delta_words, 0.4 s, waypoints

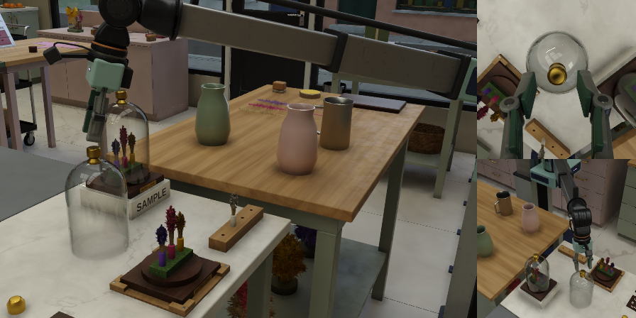R -261 286 893, -24 97 -10, -39 0 92, 45. Base. Camera 490, 1 35 94, 100 -3 0

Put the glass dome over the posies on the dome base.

R down 43 tipaway 0 B500500500
